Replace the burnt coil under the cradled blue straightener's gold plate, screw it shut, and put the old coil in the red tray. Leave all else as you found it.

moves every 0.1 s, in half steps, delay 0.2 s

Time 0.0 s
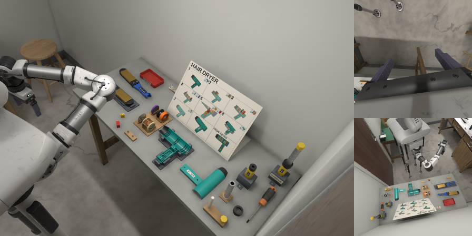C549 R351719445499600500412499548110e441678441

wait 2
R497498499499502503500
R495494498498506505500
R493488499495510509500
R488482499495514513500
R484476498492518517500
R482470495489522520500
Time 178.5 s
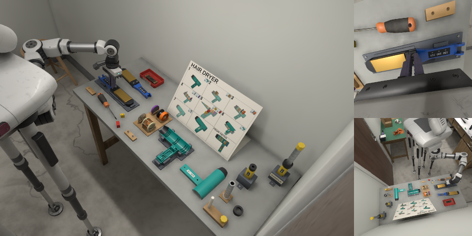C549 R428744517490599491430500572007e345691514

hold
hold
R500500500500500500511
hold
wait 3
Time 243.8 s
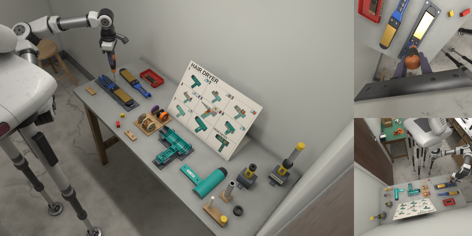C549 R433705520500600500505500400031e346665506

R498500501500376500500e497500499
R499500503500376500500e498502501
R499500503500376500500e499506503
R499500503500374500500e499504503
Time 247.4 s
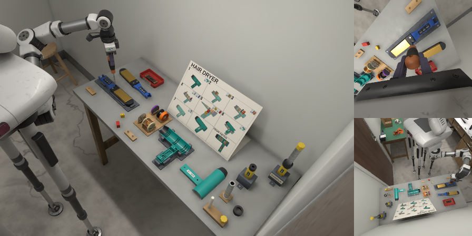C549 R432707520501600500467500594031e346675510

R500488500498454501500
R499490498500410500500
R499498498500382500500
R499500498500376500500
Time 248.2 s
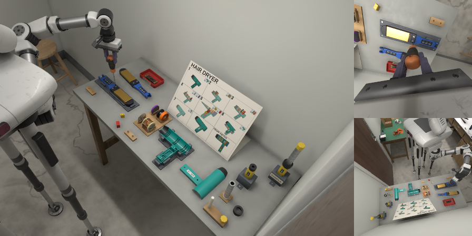C549 R432705520500600500402500519031e345665506

R502500499500374500500e501496497
R502498499499374498500e501502502
R502498499500376500500e499496498
R501500502500376500500e501502502
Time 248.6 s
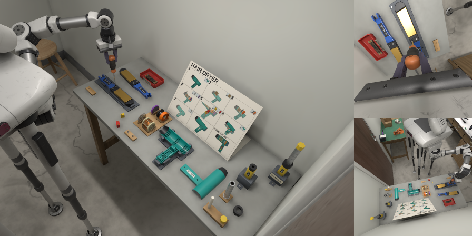C549 R432705520500600500421500438031e345665505

R503500501500376500500e502506504
R503500501500374500500e501502502
R501500502500374500500e501502502
R501500502500374500500e499498498
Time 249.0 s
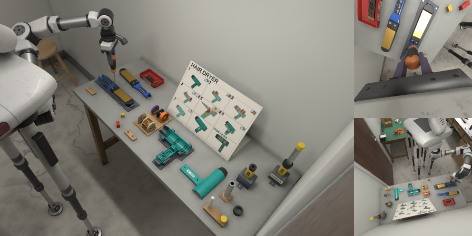C549 R432705520500600500495500400031e346665506

R501500502502376499500e500502500
R501500502500376500500e500502500
R500498500500376500500e499496498
R498500501500376500500e498500501
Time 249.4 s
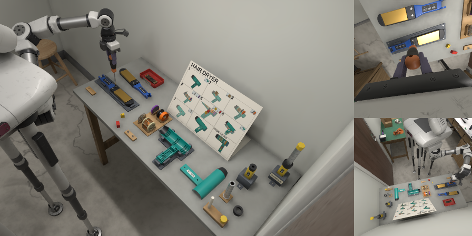C549 R433705520500600500572500431031e346665506

R498500501500376500500e498494496
R499502503500382500500e499506503
R499510503500422500500
R500518500500474500500
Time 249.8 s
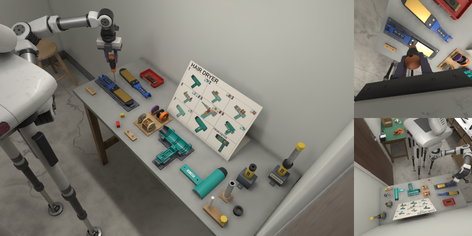C549 R432705521500600500600500509031e345665506

R499516498500542500500
R501510497500592500500
R502510499498620501500e504542520
R502510499498626501500
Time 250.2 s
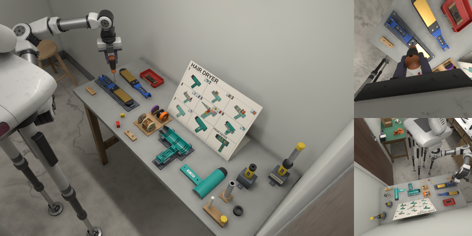C549 R432707521500600501599500514031e345666507

R499510498498628501500e504532514
R499510498498628501500e501520508
R499510498498630501500e498504501
R499510498498630501500e499508503
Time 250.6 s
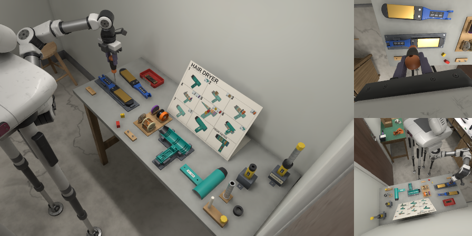C549 R433707520500600501576500435031e347673510

R499510498499628503500e498502501
R499510498499628503500e499508503
R499510498499628503500e497496497
R497510499498620501500e499508503
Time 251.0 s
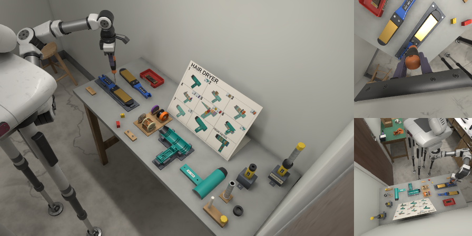C549 R432707520500600501500501400031e347674510

R498510501498580501500
R500510500498536501500
hold
hold
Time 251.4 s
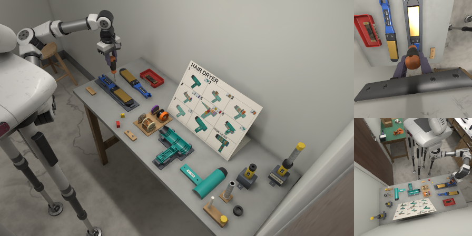C549 R432707520501600501438501421031e346674510

hold
R500510500498534501500e496492495
R498510501498564501500e496494495
R498510501498582501500e499510503
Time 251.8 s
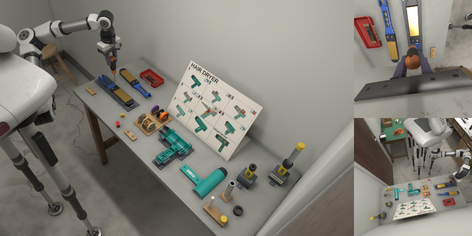C549 R432707520500600501436501423031e347674510

R498510501499584503500e498502501
R500510500499586503500e498502501
R498510501501582502500e500512504
R498510501498556501500e503518507
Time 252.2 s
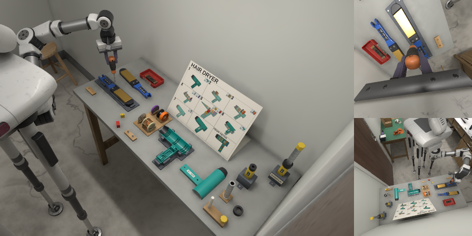C549 R432707520500600500406500466031e346674510

R500510500498526501500e500512504
R500510500
hold
hold
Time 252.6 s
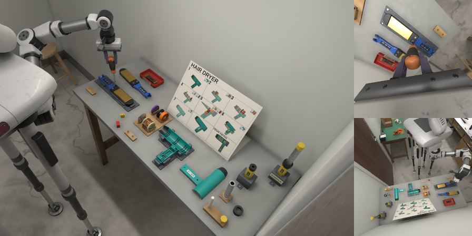C549 R432707520501600500400501495031e346675510

R500510500499496503505
R500508500501490502500
R500498500500490500500
R500486500
R499474498497498499500
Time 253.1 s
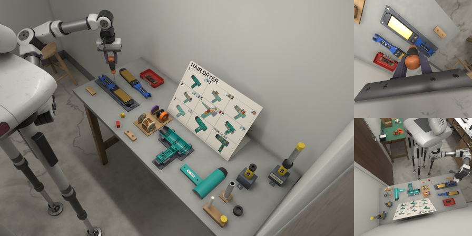C549 R432707520500600500400500492031e346674510

R496468491495496498500
R489472476483488492500
R484480459471478484500
R476500441457470478500
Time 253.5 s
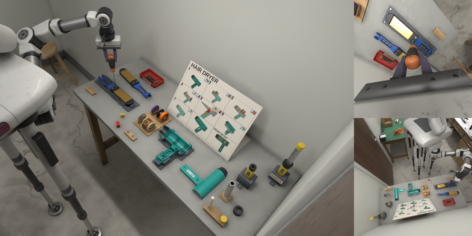C549 R432703519501600499401501488031e346673510

R472522427448466477500
R471544421442466478500
R476558421441466480500
R480576426445470485500e424610472
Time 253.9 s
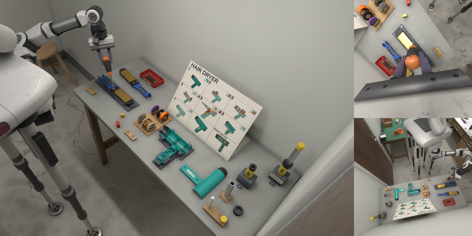C549 R428702509517595475405508469031e336681508

R482588436451476489500e433606467
R486590458466484493500
R485588485479490496500
R480586513
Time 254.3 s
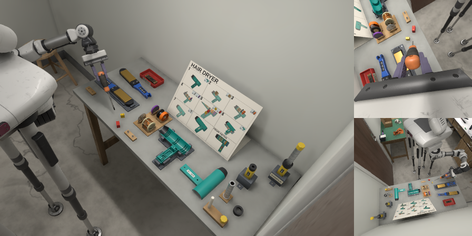C549 R424716494535578448415503448031e322702503

R472588535
R470596542501500502505
R476596539
R482588528503500501500
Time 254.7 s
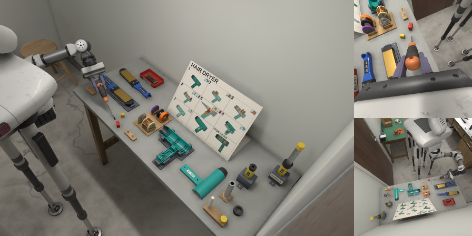C549 R420733495539571442417500444032e316717498

R487574521
R493550510
R498528505503500501510
R499510503503500501508
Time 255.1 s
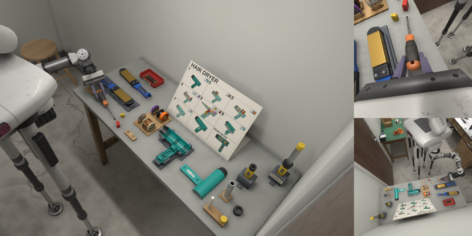C549 R416751501540571442417500444032e314726494

hold
hold
hold
hold
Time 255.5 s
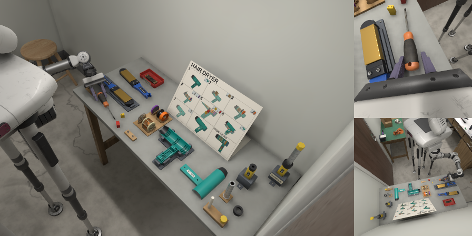C549 R415754501539572443417500444040e314728493

R500488500
R500472500501498502500
R500450500500494504500e497460508
R502438499499488512508
R502444499497470528500
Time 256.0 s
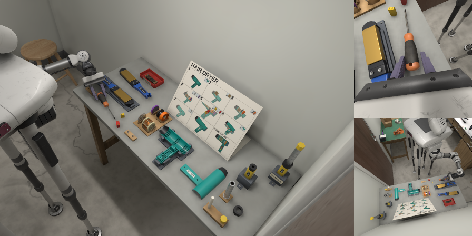C549 R415752501539572443418500443040e314726494

R501462497495450544500
R501480497496430554500
R502492499496418561500
R503496501498410560500
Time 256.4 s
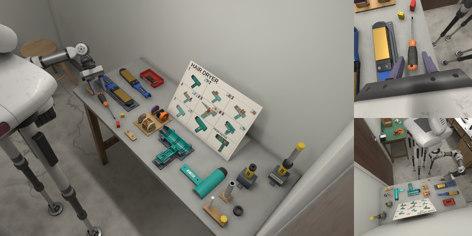C549 R415742501536578449431485429048e313712496

R502496499501406556500
R502494499505404550500
R502494499507400545500e525398487
R502494499509398540500e522448499
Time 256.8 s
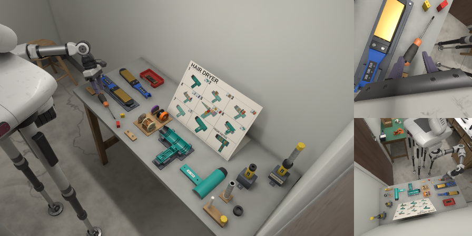C549 R416740501527590467493467406048e314688495

R502494499511396535500e523484512
R501494502515396528500e525496517
R501492502520394524500e529496520
R501492502523394518500e533500525
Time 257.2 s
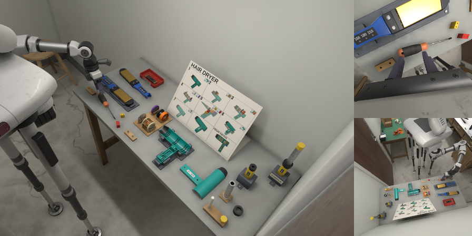C549 R416739501515598487562480424048e319675495

R500492500525392513500e540496526
R502490499529394507500e543494527
R502490499531396501500e547494527
R501496502530408498500e546494525
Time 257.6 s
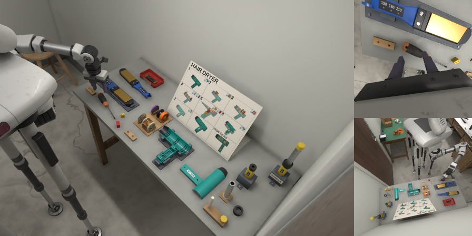C549 R416738501503600509599499484048e325674499

R500504500526424495500
R500510500518452496500
R500512500510476498500
R500510500502492499500
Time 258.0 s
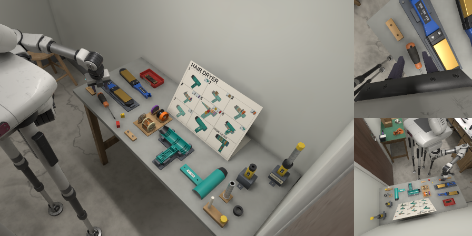C549 R416737501491596527589496545048e334672504

R500506500
R500504500
hold
hold
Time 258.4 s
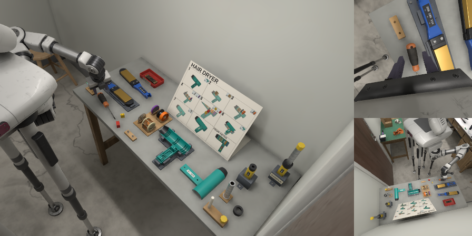C549 R416739501489595530584493554048e336670504

hold
R499510498
R499524498
R501544497500498500500
R501558497
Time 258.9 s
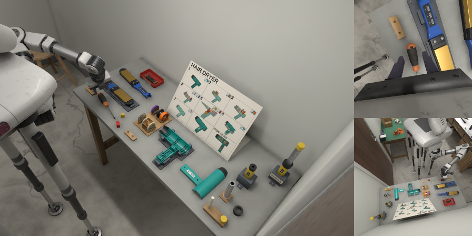C549 R416739501489595529584493554048e336670504

R501560497
R499552498e513530514
R500534500
R500520500
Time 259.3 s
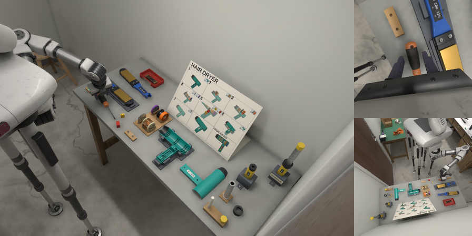C549 R416750501489595529583493555048e338674507

hold
hold
hold
R500500500500500500492
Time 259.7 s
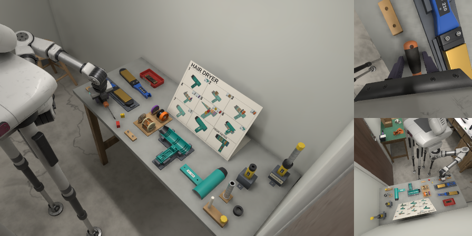C549 R416755501489595529583493555048e339677509

hold
hold
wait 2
R500500500500500500492
hold
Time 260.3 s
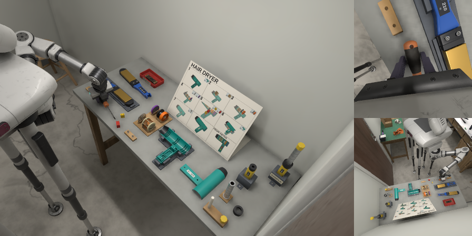C549 R416755501489595529583493555040e339677509

R500500500500500500492
hold
R500500500500500500492
hold
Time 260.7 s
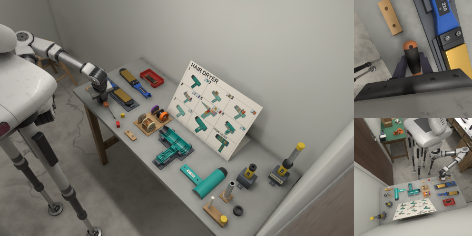C549 R416755501489595529583493555033e339677509

hold
R500492500
R500480500
R503458497
R508440492
R517420484
R528412474500502500500
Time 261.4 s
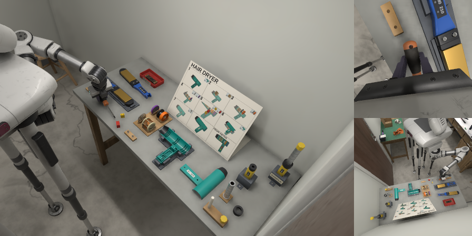C549 R416751500489595529583493555033e339675508

R549416458498510501500
R570426447496518502500e580488521
R588438437496524500500e606506532
R598446430496528500500e619500526
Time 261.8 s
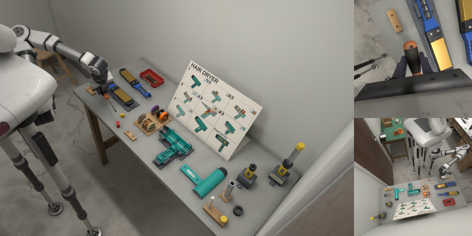C549 R422734496490595530585493553033e344667506

R603452426496532500500e622480509
R604460423496536500500e621476496
R605470422495542498500e619486491
R606476420497546497500e621494486
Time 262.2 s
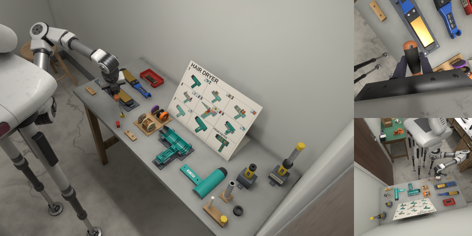C549 R441723483494596528593495536033e366665511

R610482418497548497500
R610482418498548496500e624518478
R610484418500548496500e626534474
R609484416501548497500e620530464
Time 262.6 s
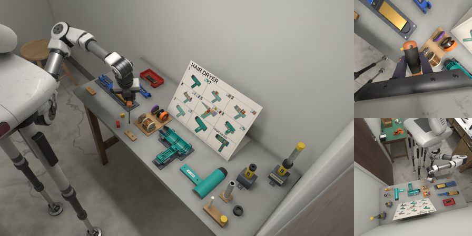C549 R463718467503596526600495507033e391663508

R610486418501548497500
R608484419503550497500
R608484419504550494500
R608482419506548493500
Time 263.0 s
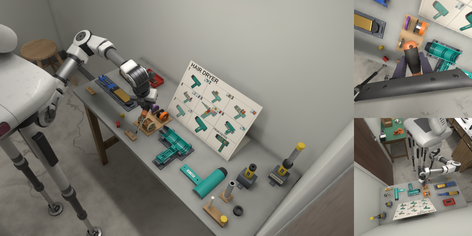C549 R485715451513596524596494474033e415668501

R607484421506546495500
R599484427506544495500
R576488444505534496500
R550492465503522497500
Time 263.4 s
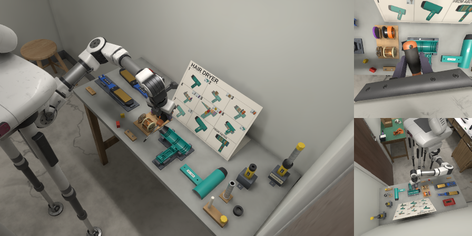C549 R506711435523595521582493444033e432667487

R524496485501510497500
R510498498
hold
R501500502500500500500
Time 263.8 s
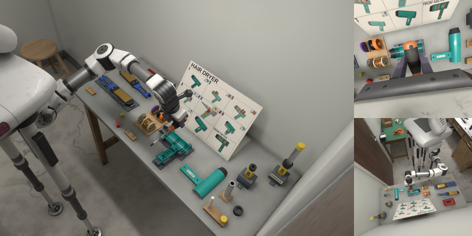C549 R518710426528594519571493430033e440668479

hold
B500499500
B499495500
B497490500
B495484500
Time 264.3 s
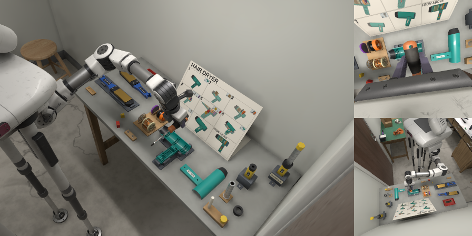C549 R518710427529594519571493430033e440668479

B493479500
B492474500
R500500500 B491470500
B490465500
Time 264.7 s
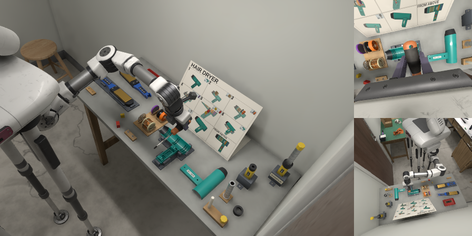C549 R522709422529594519571493430033e444668475

B489462501
B488459501
B487457500
B487454500
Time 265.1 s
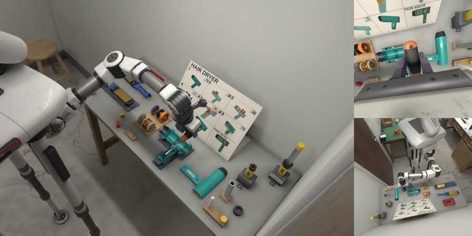C549 R532709413529594519571493430033e453668465

B486453500
B486453501
B486454500
B487454500
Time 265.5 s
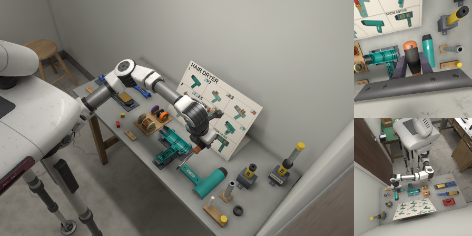C549 R545710400528594519571493430033e466668452

B487456500
B488458501
B488461501
B489464500
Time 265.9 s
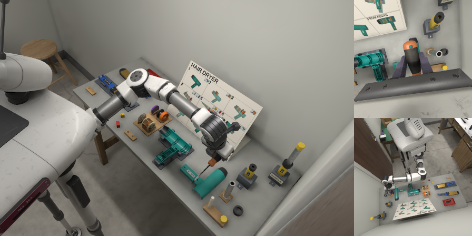C549 R559710386528594519571493430033e480668438

B490468500
B492472500
B494477500
B495482500
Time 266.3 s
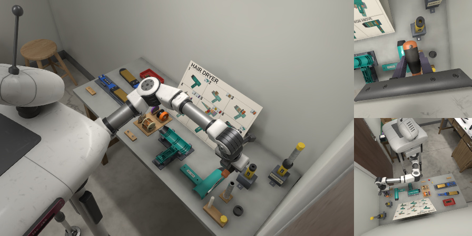C549 R569710375528594519571493430033e490668428

B496488500
B498494500
hold
hold
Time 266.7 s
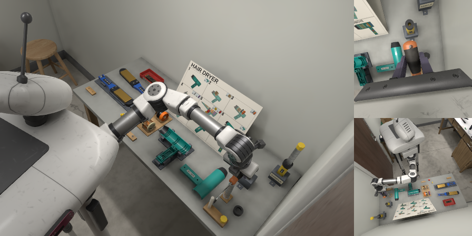C549 R575710370528594520571493430033e496668422

hold
hold
R513502499
R527508501
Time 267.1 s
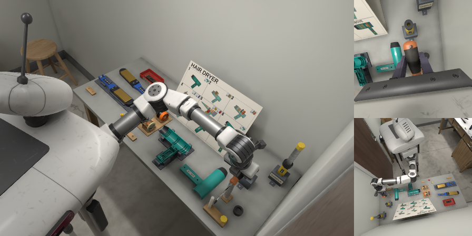C549 R575709370528594519571493430033e496668422

R553514501
R574520498
R589524498
R593528498
